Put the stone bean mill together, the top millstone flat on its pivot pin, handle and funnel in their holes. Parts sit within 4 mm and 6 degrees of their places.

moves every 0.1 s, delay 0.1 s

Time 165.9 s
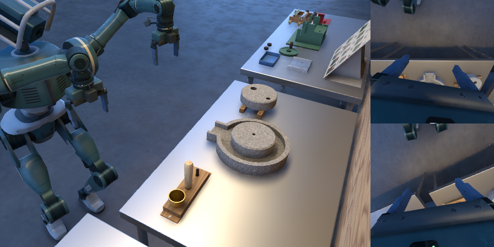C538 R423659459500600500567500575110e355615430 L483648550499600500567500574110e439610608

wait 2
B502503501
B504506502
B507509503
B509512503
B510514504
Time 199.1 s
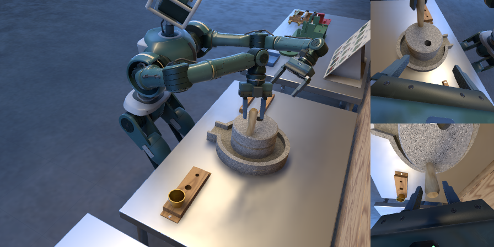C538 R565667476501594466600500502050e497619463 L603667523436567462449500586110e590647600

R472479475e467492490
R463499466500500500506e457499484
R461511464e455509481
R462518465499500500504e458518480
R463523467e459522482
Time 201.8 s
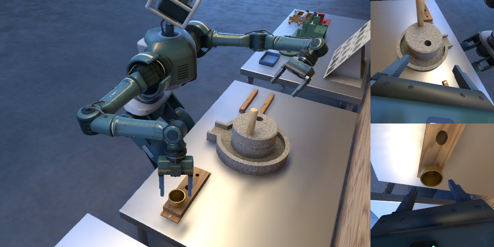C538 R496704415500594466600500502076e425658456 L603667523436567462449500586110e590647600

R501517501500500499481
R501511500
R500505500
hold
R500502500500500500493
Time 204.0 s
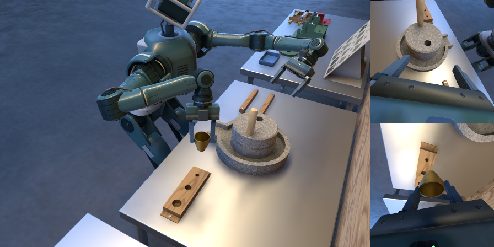C538 R519676453501594465600500502058e446638449 L603667523436567462449500586110e590647600

R527495546
R527498547e544472508
R528500547e546473512
R529500546e547476515
R531500544e549481519
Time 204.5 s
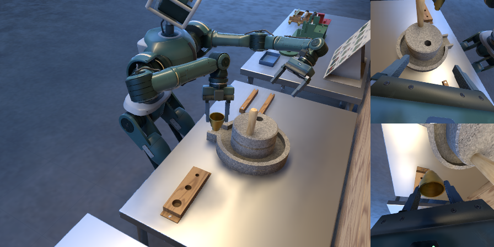C538 R534674478500594465600500502058e470623453 L603667523436567462449500586110e590647600

R536500539e549485522
R541500533e548489524
R546500524
R550500517
R552500511
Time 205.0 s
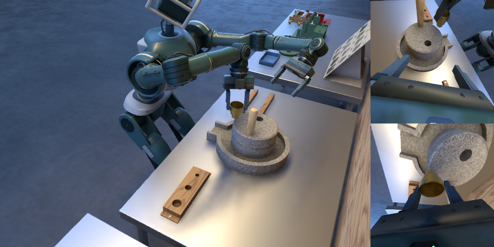C538 R556674496500594466600501502058e497616465 L603667523436567462449500586110e590647600

R551501508
R543505506
R532507504
R518504501
hold
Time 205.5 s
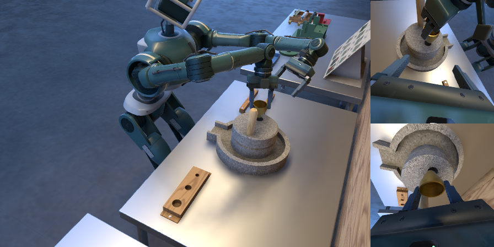C538 R578676501500594466600501502058e515619477 L603667523436567462449500586110e590647600

R501500498
hold
hold
hold
R500503500
R501507501
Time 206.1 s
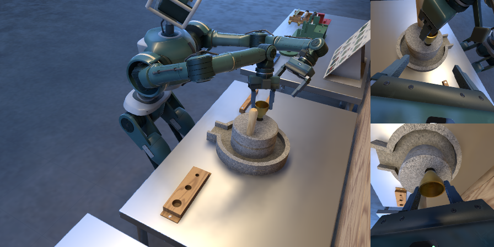C538 R579676500501594466600500502058e516620478 L603667523436567462449500586110e590647600

R500508499
R499509497
R499513497
R500516499
R500510501
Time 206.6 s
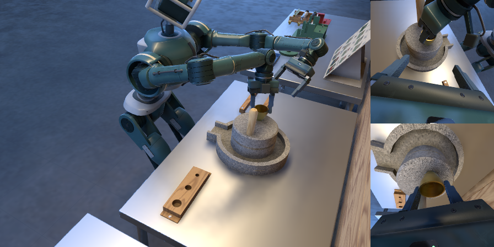C538 R579682500501594466600500502058e516622477 L603667523436567462449500586110e590647600

R500503501
hold
hold
R500502500500500500518
hold
hold
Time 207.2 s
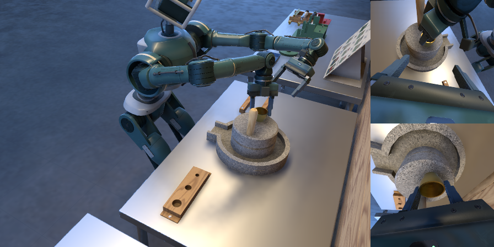C538 R579684500501594466600500502060e517623477 L603667523436567462449500586110e590647600

hold
hold
hold
R500493500e498493503
R500480500
R496468503
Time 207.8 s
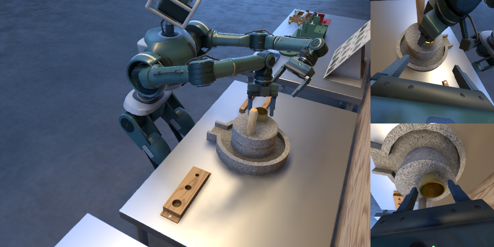C538 R579683500501594466600500502076e517622477 L603667523436567462449500586110e590647600

R491460506
R482460510
R471466516
R464472519e481479499
R462475520e477472504
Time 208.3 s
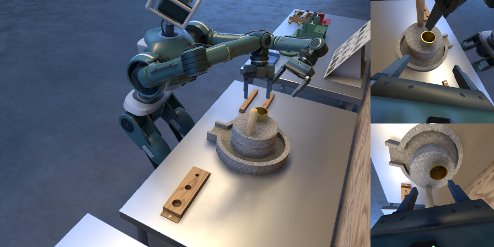C538 R571664504501594466600500502076e511613478 L603667523436567462449500586110e590647600

R467479519e479475505
R474483515e485484504
R483489509
R493495504
hold
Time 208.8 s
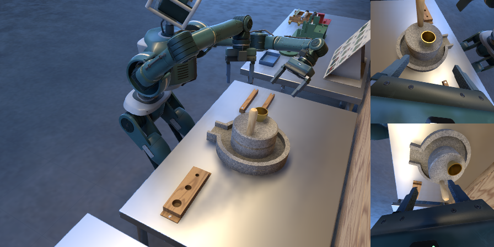C538 R555653513501594465600499502076e501602479 L603667523436567462449500586110e590647600

hold
hold
hold
hold
hold
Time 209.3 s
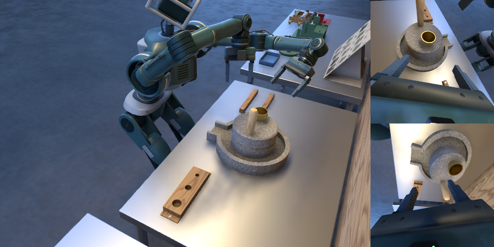C538 R555653513501594466600500502076e501602480 L603667523436567462449500586110e590647600

hold
hold
hold
hold
hold
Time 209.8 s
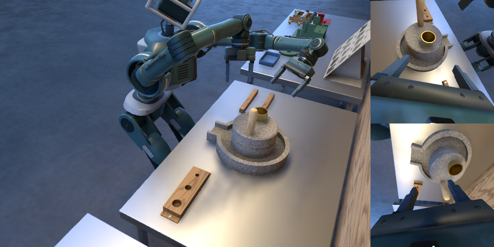C538 R555653513501594466600500502076e501602480 L603667523436567462449500586110e590647600

done
